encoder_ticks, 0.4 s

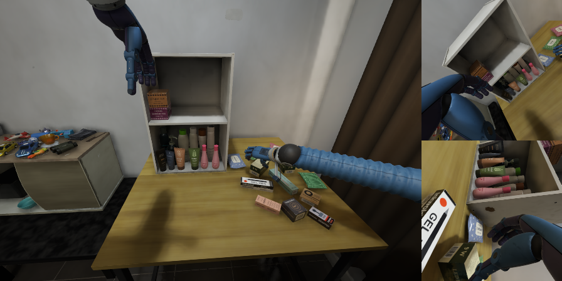R joints 87 63 -88 114 39 -37 10, 805 -305 95, 59 -20 -78, 55 81 21, 83, tips 15 -8 141, 23 90 142, 6 90 142, -10 92 137. L joints 130 44 -77 118 92 -101 73, 551 130 518, 0 0 -100, -100 0 0, 116, tips 15 27 139, 23 -111 142, 6 -111 142, -10 -112 137. Torso joints 253. Camera 147 -8 573, 88 -6 -46, -7 -100 1
3043,2769,1051,3346,2495,1621,2160,83,15,-8,141,23,90,142,6,90,142,-10,92,137,3532,2554,1175,3389,3098,903,2882,116,15,27,139,23,-111,142,6,-111,142,-10,-112,137,253

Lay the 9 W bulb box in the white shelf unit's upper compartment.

3002,2762,1049,3297,2468,1671,2154,83,15,-7,141,23,90,142,6,91,142,-10,91,137,3532,2554,1176,3389,3099,903,2882,116,15,27,139,23,-111,142,6,-111,142,-10,-112,137,253
